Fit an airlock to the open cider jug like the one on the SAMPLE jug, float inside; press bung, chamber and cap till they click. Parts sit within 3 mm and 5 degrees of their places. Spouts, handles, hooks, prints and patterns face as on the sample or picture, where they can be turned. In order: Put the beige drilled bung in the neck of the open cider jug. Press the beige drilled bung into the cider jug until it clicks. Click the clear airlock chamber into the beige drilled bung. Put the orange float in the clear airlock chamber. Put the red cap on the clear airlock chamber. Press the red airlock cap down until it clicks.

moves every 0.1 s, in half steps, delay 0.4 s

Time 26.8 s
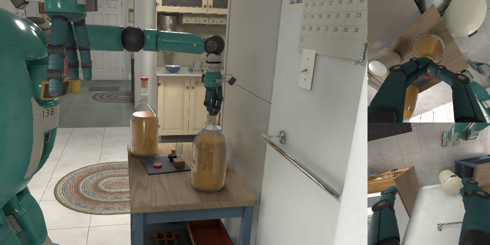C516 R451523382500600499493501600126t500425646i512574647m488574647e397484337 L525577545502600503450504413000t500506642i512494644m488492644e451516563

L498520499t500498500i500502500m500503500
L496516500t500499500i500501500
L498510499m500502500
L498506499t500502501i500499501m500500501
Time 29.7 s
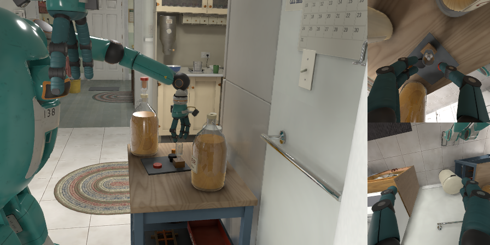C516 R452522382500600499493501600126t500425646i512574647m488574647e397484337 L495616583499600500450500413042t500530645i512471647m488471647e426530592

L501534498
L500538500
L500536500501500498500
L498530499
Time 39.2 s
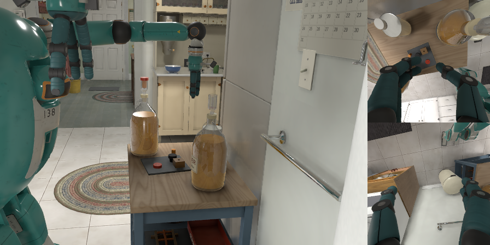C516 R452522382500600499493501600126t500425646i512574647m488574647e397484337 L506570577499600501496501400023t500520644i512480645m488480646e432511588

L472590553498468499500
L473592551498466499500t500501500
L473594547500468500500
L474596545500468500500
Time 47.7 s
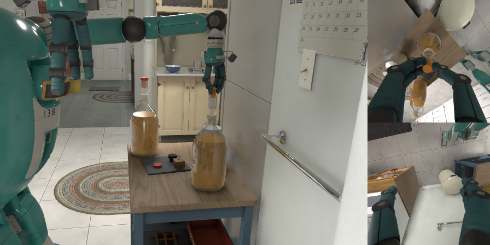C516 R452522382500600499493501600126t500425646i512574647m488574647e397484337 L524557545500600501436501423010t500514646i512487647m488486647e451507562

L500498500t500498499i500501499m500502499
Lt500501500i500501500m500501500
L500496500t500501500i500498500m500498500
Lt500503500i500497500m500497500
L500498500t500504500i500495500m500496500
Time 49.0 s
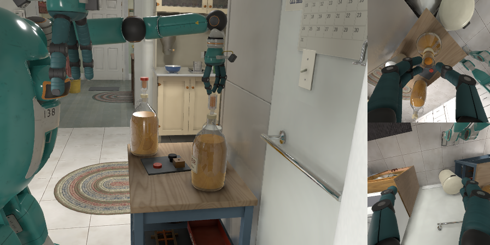C516 R452522382500600499493501600126t500425646i512574647m488574647e397484337 L524557545500600501436501423028t500523646i512478647m488478647e451507562

L496476502t500508500i500492500m500493500
L489454507t500510500i500490500m500490500
L464454523
L436472539
L423502550
L419530552
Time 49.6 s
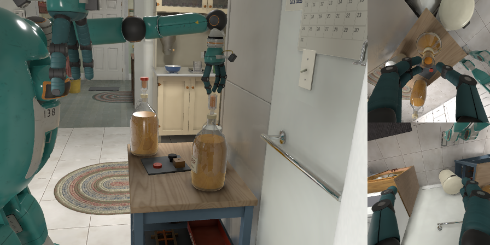C516 R452522382500600499493501600126t500425646i512574647m488574647e397484337 L524553546500600501436501423035t500527646i512475647m488475647e451504563

L423550550e428512581
L427560546
L432568542
L439576538
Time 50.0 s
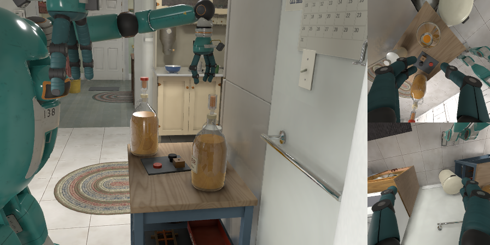C516 R452522382500600499493501600126t500425646i512574647m488574647e397484337 L510550555501600501436501423048t500533646i512468647m488468647e438504582

L445582535
L448586534
L454590531
L459592527
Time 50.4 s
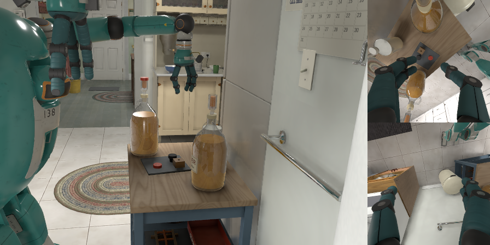C516 R452522382500600499493501600126t500425646i512574647m488574647e397485337 L494564564501600501436501423048t500533646i512468647m488468647e423508595

L463596525
L468598523
L473600519
L478600515
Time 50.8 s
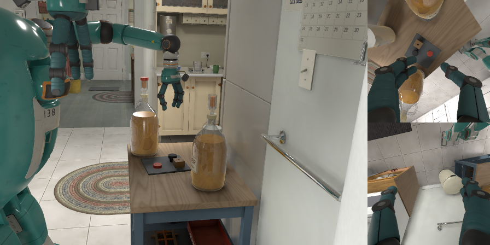C516 R452522382500600499493501600126t500425646i512574647m488574647e397485337 L483583572500600501436501423048t500533646i512468647m488468647e414513601

L481604512e503540495
L485604510
L492600507
L493598505
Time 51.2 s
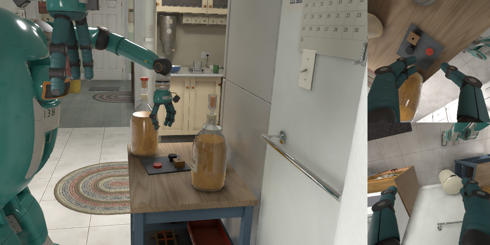C516 R452522382500600499493501600126t500425646i512574647m488574647e397485337 L476605576500600500436500423048t500533646i512468647m488468647e411521602

L496576502
L498554499500502500500
L500530500
hold
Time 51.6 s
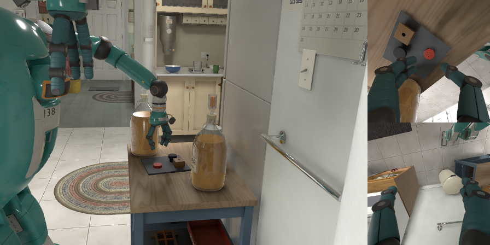C516 R452522382500600499493501600126t500425646i512574647m488574647e397484337 L473628578500600500436500423048t500533646i512468647m488468647e413532600

hold
hold
hold
L500506500
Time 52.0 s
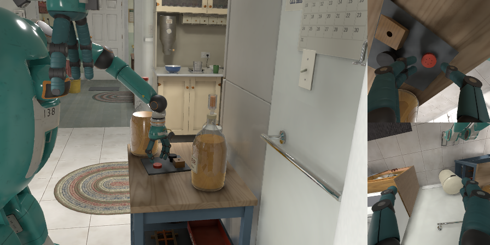C516 R452522382500600499493501600126t500425646i512574647m488574647e397484337 L472638578500600500436500424048t500533646i512468647m488468647e414536598

L498514499
L498520499
L498520499
L499518497
L500514500t500495500i500504500m500505500
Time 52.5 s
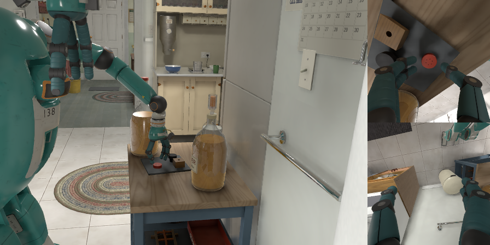C516 R452522382500600499493501600126t500425646i512574647m488574647e397484337 L472640578500600500436500423048t500533646i512468647m488468647e414537597

L502510501t500487500i500512500m500513500
Lt500487500i500512500m500513500
L500502500t500495499i500508500m500505499
Lt500496498i500501499m500504498
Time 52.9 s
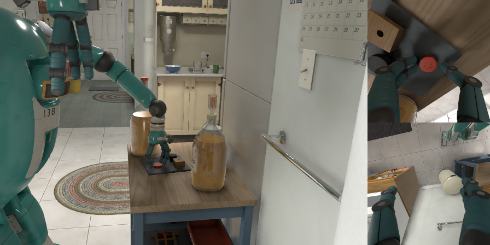C516 R452522382500600499493501600126t500425646i512574647m488574647e397484337 L472643578500600500436500423047t500532646i512469647m488468647e415540596

Lt500492497i500503498m500506497
Lt500489496i500505497m500508497
Li500506498m500508498
hold
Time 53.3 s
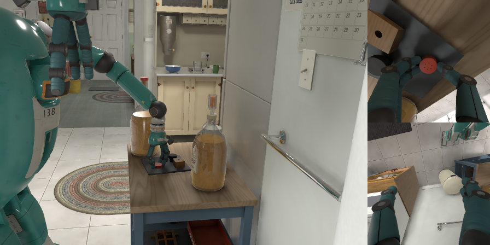C516 R452522382500600499493501600126t500425646i512574647m488574647e397484337 L472644578500600500436500423031t500525646i512477647m488476647e415540596

Li500506499m500509498
hold
L500496500
L501474498
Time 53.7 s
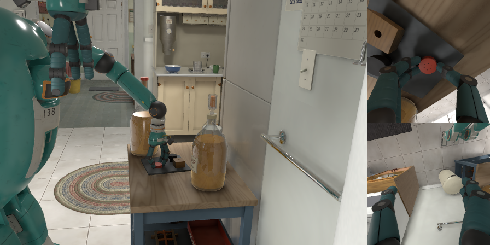C516 R452522382500600499493501600126t500425646i512574647m488574647e397484337 L472644578500600500436500423030t500523645i512477646m488476647e415540596

L504448498
L507422495501498498500
L509404492500496500500
L516396488500492500500
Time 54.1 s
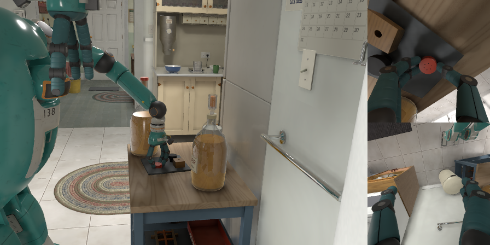C516 R452522382500600499493501600126t500425646i512574647m488574647e397484337 L472642578500600500436500423030t500523645i512477646m488476647e415539597

L521394484499486502500
L525394480499484502500
L531396479498484499500
L535400476498482499500
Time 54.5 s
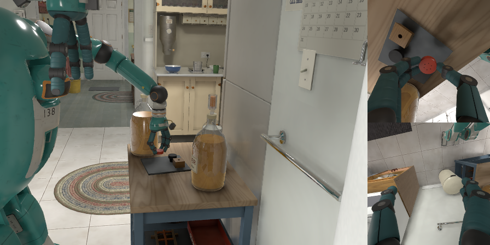C516 R452522382500600499493501600126t500425646i512574647m488574647e397484337 L475622576501600501438501421030t500523645i512477646m488476647e413528600

L538400474499482502500e528464488
L546404469499484502500e536466482
L550408466500484500500
L553410464500482500500
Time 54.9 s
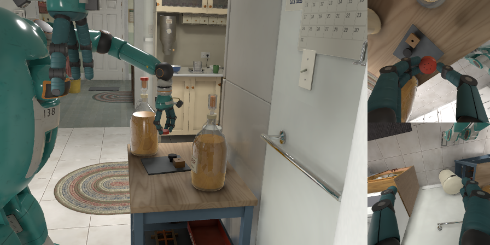C516 R452522382500600499493501600126t500425646i512574647m488574647e397484337 L481599572501600500449501414030t500523645i512477646m488476647e415519600

L557416461500482500500
L563422455500484500500
L567426453500484500500
L569434452500486500500
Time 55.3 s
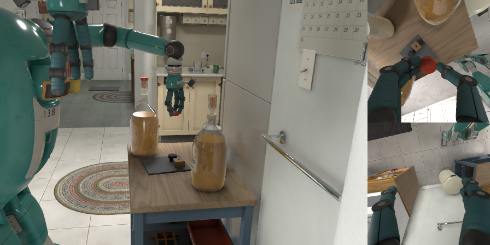C516 R452522382500600499493501600126t500425646i512574647m488574647e397484337 L492578564501600500461500408030t500523645i512477646m488476647e423512595

L568442454500488500500
L555456460
L540470470
L522486485
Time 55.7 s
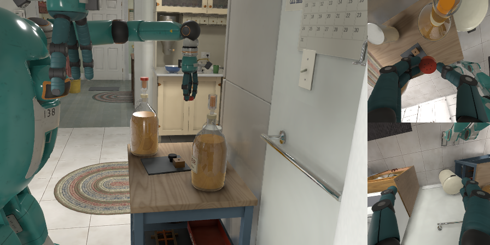C516 R452522382500600499493501600126t500425646i512574647m488574647e397484337 L506562554500600500472500404030t500523645i512477646m488476647e437508583

hold
hold
hold
hold
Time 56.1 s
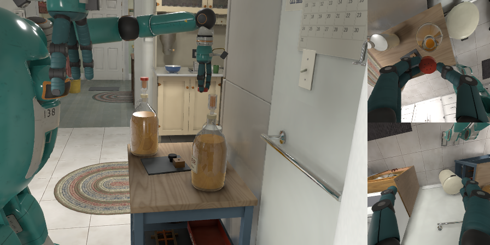C516 R452522382500600499493501600126t500425646i512574647m488574647e397484337 L516555548500600500474500403030t500523645i512477646m488476647e445506573

hold
hold
hold
hold
L508500498
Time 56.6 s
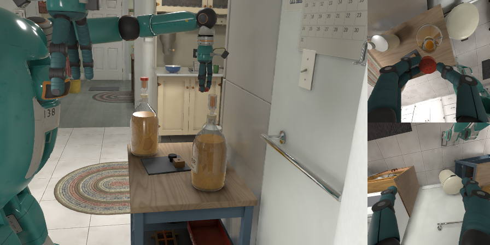C516 R452522382500600499493501600126t500425646i512574647m488574647e397484337 L516555548500600500474500403030t500523645i512477646m488476647e445506573

L516500496
L525500493
L527502493503500499500
L525504493
L520504493
L515506495500502500500
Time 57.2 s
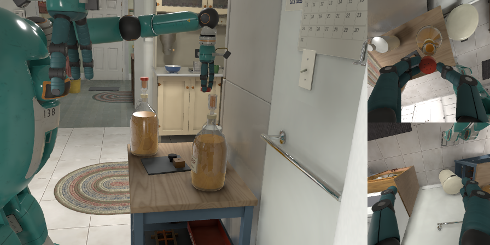C516 R452522382500600499493501600126t500425646i512574647m488574647e397484337 L519555547500600500474500403030t500523645i512477646m488476647e448506569

L509508496
L504508500
L502510501t500491498i500507498
L500510500
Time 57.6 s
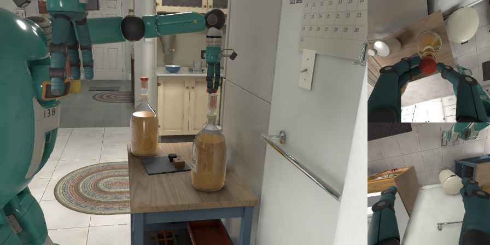C516 R452522382500600499493501600126t500425646i512574647m488574647e397484337 L523556546500600501474501404030t500523645i512477646m488476647e451506563

L501508498
L500508500
L500508500
hold
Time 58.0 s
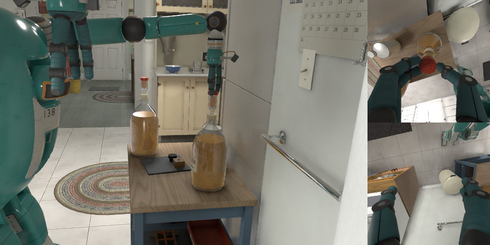C516 R452522382500600499493501600126t500425646i512574647m488574647e397484337 L524558546500600501473501404030t500523645i512477646m488476647e451507562

hold
hold
Lt500495499i500503499m500504499
Lt500501500i500501500m500501500
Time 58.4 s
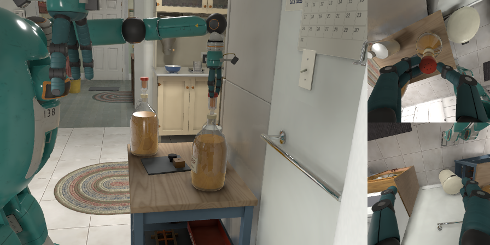C516 R452522382500600499493501600126t500425646i512574647m488574647e397484337 L524559546500600501473501404030t500524646i512477646m488477647e451508562

Lt500501500i500498500m500498500
Lt500503500i500497500m500497500
Lt500503500i500496500m500496500
Lt500505500i500495500m500496500
Li500497500
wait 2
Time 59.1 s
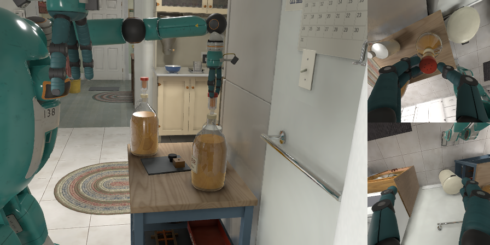C516 R452522382500600499493501600126t500425646i512574647m488574647e397484337 L524559545500600501473501404035t500526646i512475646m488474647e451508562

hold
L500498500
L500494500
L500488500
L500484500
L500484500t500491500i500508501m500509500
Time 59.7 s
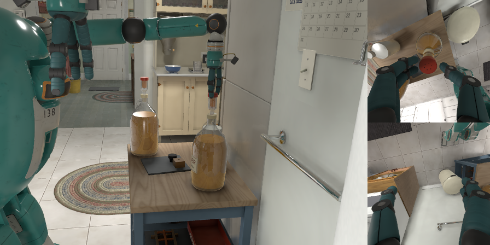C516 R452522382500600499493501600126t500425646i512574647m488574647e397484337 L524559545500600501473501404043t500531646i512471646m488471647e451507562

L500486500t500487500i500511501m500513500
L499490497499500502500t500487500i500512500m500513500
L499494497t500488499i500513499m500513499
Lt500492497i500507498m500506498
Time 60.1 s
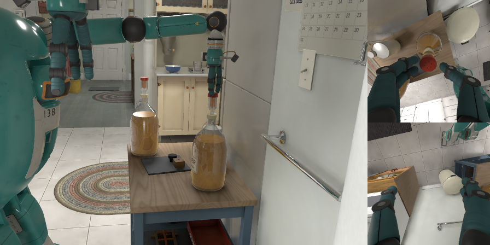C516 R452522382500600499493501600126t500425646i512574647m488574647e397484337 L524556545501600501473501404042t500531646i512471646m488471647e451506562

Lt500497500i500503500m500503500
Lt500496499i500503499m500503499
L500502500t500487495i500510496m500510496
Lt500499500i500501500m500502500
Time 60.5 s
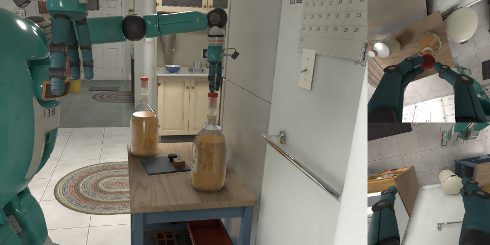C516 R452522382500600499493501600126t500425646i512574647m488574647e397484337 L524555545500600501474501404012t500515646i512485647m488486647e452505561

L500504500t500492497i500506498m500507498
L500504500t500506503i500497502m500496502
L500504500t500498500i500501500m500501500
L500504500t500506503i500497502m500496502
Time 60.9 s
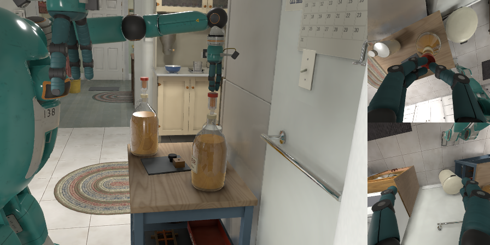C516 R452522382500600499493501600126t500425646i512574647m488574647e397484337 L524555545500600501473501404000t500505642i512493644m488493644e452505561

L500506500
L500508500
L500510500
L500512500
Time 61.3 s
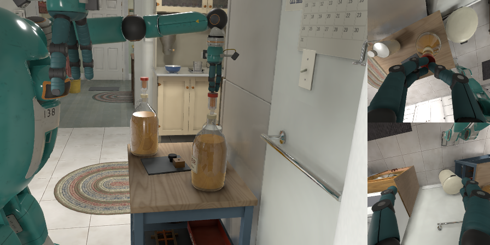C516 R452522382500600499493501600126t500425646i512574647m488574647e397484337 L524556545500600501473501404000t500507644i512492645m488492645e452506561

L500516500
L500520500t500502501
L501526503499500502500
L501530503t500503501
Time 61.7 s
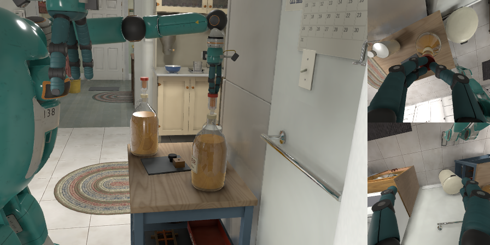C516 R452522382500600499493501600126t500425646i512574647m488574647e397484337 L524556545500600501473501404003t500510645i512490646m488490646e452506562

L500532500i500499501m500499501
L500532500t500503501
Lt500502501m500498501
Lt500498500i500501500m500501500
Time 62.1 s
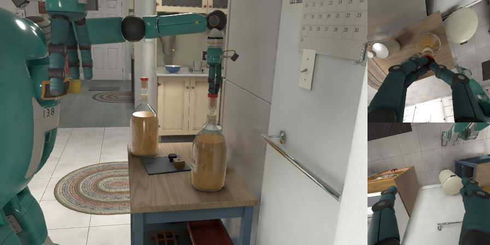C516 R452522382500600499493501600126t500425646i512574647m488574647e397484337 L524557545501600500474500404003t500511645i512490646m488490646e451506562

Lt500494498i500504499m500504499
L501532503t500491496i500508497m500507497
Lt500490496m500508497
Li500507498
hold
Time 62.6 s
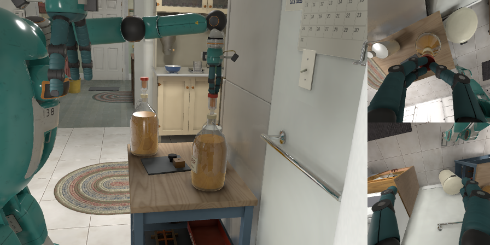C516 R452523382500600499493501600126t500425646i512574647m488574647e397484337 L524557545501600500473500404003t500510644i512490646m488490645e452507562

L499526497m500504500
L499522497t500500501i500502501m500502501
L499516497t500506503i500497503m500497503
L499512497t500510504i500494503m500494503
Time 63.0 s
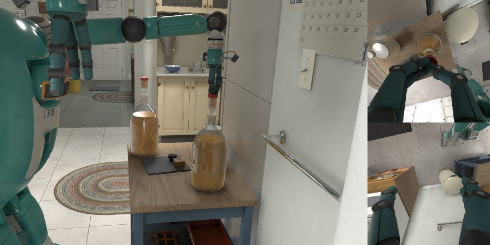C516 R452522382500600499493501600126t500425646i512574647m488574647e397484337 L524557545501600500474501404000t500503641i512494643m488494643e452507562

L499508497t500511504i500493503m500493503
L498504499t500511504i500492503m500492503
L500498500t500514504i500488503m500488503
L500484500t500523502i500479502m500479502
L493466496t500531500i500475500m500476500
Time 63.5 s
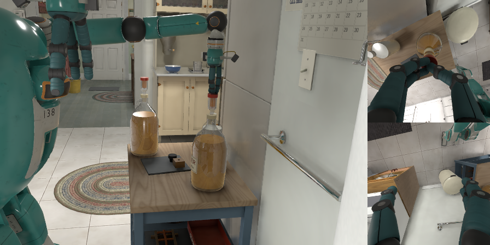C516 R452522382500600499493501600126t500425646i512574647m488574647e397485337 L524557545500600500473500404000t500506642i512493644m488493644e452507562

L475452483t500518499i500484499m500484499
L454454468t500505499i500493499m500493499
L433474456t500496500m500499500
L424494451i500501500
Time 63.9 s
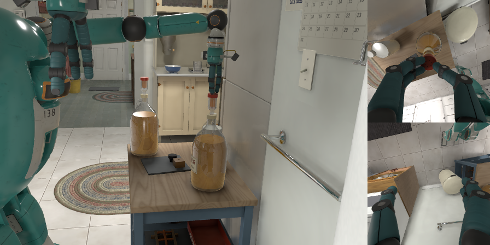C516 R452522382500600499493501600126t500425646i512574647m488574647e397485337 L524554545500600500473500404030t500525646i512478647m488477647e451504562

L433504456
L448504465
L473504480
L492502493
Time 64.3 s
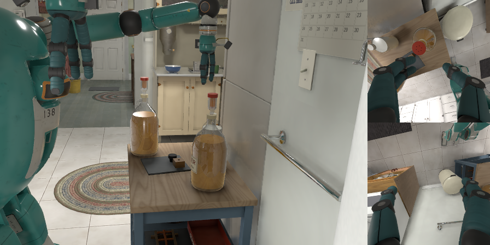C516 R452522382500600499493501600126t500425646i512574647m488574647e397484337 L512546537500600501473501404052t500535645i512466646m488466646e446502571

hold
L500502500499500502500
hold
hold
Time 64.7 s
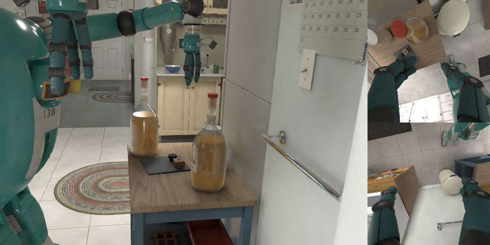C516 R452522382500600499493501600126t500425646i512574647m488574647e397484337 L503546531500600501474501404050t500534646i512467646m488467647e443502575

hold
hold
L503504499
hold
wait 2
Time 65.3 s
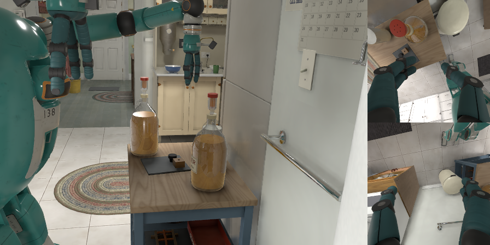C516 R452522382500600499493501600126t500425646i512574647m488574647e397484337 L503546531499600500474500404050t500534646i512467646m488467647e444502574

hold
hold
L500502500
hold
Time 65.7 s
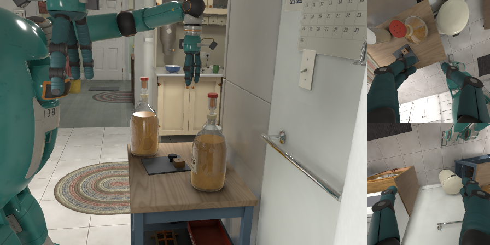C516 R452522382500600499493501600126t500425646i512574647m488574647e397484337 L503546531499600500474500404050t500534646i512467646m488467647e444502574

hold
hold
hold
hold
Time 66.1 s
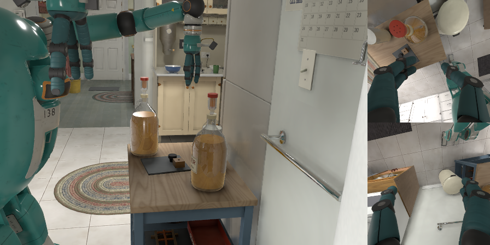C516 R452522382500600499493501600126t500425646i512574647m488574647e397484337 L503546531499600500474500404050t500534646i512467646m488467647e444502574

hold
hold
hold
hold
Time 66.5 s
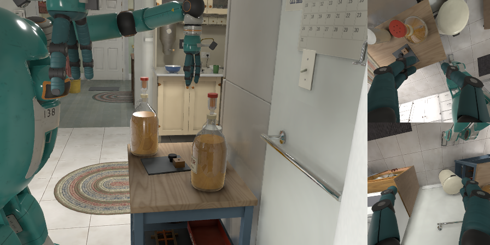C516 R452522382500600499493501600126t500425646i512574647m488574647e397484337 L503546531499600500474500404050t500534646i512467646m488467647e444502574

done
